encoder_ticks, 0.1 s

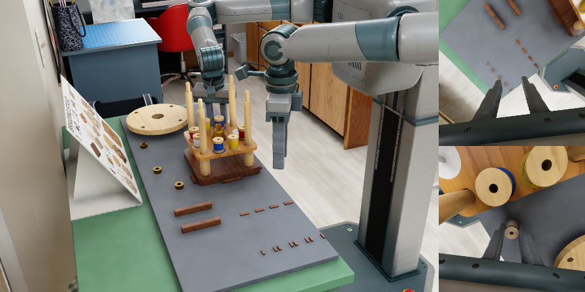R joints 89 30 -101 112 -92 86 23, 516 -133 50, -8 -12 -99, 86 -51 0, 29. L joints 126 60 -124 115 -75 81 18, 525 366 213, 0 0 -100, -51 -86 0, 45. Torso joints 734. Base. Camera 917 1204 749, -25 -84 -48, -95 31 -5
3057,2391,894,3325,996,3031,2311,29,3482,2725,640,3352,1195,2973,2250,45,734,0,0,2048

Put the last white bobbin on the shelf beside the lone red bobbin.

3099,2393,919,3335,1043,3065,2313,23,3482,2726,640,3352,1194,2973,2250,45,734,0,0,2048
